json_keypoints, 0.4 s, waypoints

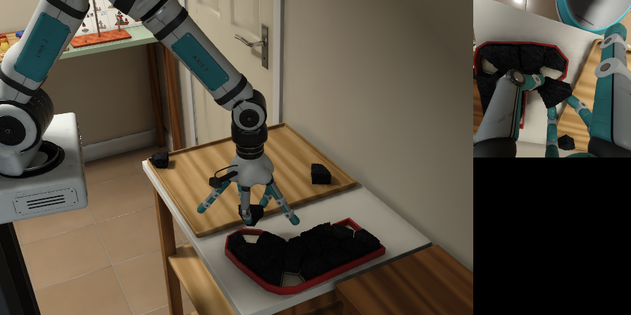R 515 -138 99, 0 0 -100, 50 87 0, 53, tips 0 -34 147, 108 -35 134, 20 28 147, -21 28 147, -105 -35 136. Base. Camera 217 -1089 849, 23 82 -52, 96 -29 -3
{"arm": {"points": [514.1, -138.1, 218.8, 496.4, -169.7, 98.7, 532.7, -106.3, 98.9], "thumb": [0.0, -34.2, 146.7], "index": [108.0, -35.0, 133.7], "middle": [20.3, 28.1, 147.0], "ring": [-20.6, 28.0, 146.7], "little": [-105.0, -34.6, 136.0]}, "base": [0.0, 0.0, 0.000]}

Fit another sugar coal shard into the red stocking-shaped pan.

{"arm": {"points": [515.9, -140.1, 195.8, 501.8, -165.3, 75.7, 530.8, -114.7, 75.9], "thumb": [0.0, -30.4, 145.9], "index": [108.5, -35.1, 133.4], "middle": [19.8, 25.3, 145.6], "ring": [-19.5, 25.4, 145.6], "little": [-108.9, -35.8, 131.9]}, "base": [-0.2, -0.2, 0.000]}
